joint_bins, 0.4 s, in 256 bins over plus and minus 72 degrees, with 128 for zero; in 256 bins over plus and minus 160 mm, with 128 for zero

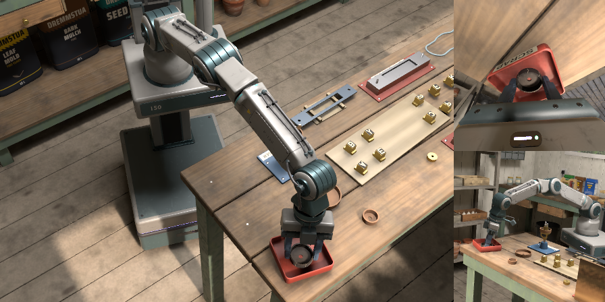R joints -11 63 15 44 -24 64 44, 784 175 842, 23 -9 -97, 31 95 -1, 54. Torso joints 428. Camera 1253 -134 1890, -60 16 -78, 26 97 0

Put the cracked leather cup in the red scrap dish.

128 127 128 127 128 131 127 151 128
